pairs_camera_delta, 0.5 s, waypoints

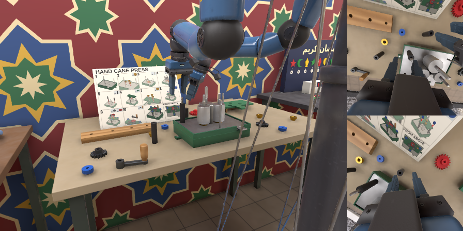R 78 -90 993, -30 87 40, 37 -27 89, 39. L 16 -98 846, -4 90 44, 92 -13 37, 39. Base. Camera 337, -2 -96 -29

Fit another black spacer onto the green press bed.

R: position x=-22 y=+14 z=-6 rotation rx=-0.1 ry=-0.1 rz=+0.2 | L: position x=-80 y=+38 z=-52 rotation rx=-0.1 ry=+0.0 rz=+0.0 grip=+1 | base forward=+0 left=+0 turn_left=+0.0
